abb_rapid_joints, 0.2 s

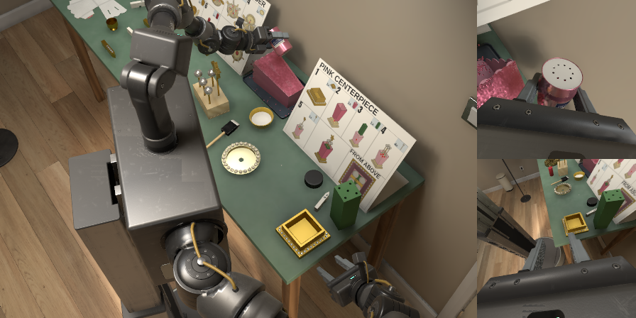R joints 86 53 -123 115 -22 27 -137, 374 -170 271, -26 78 -57, 95 31 0, 45. L joints 39 77 -102 73 38 -7 -15, 502 705 196, 90 16 -40, 43 -34 84, 58. Torso joints 925. Base. Camera 91 -679 1565, 9 56 -82, 97 -24 -6
T_ROB_R: MoveAbsJ [86.2,53.5,-122.7,114.7,-21.9,27.2,-137.3], vmax, fine, tool0;
T_ROB_R: g_MoveTo 44.7;
T_ROB_L: MoveAbsJ [38.6,76.9,-101.8,72.9,38.1,-7.3,-15.1], vmax, fine, tool0;
T_ROB_L: g_MoveTo 57.9;
Set_torso [924.5];
Set_base [0.0,0.0,0.0];

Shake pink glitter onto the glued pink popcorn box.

T_ROB_L: MoveAbsJ [39.3,77.0,-102.8,72.8,38.1,-7.6,-24.2], vmax, fine, tool0;
T_ROB_L: g_MoveTo 48.1;
Set_base [0.0,0.1,0.0];
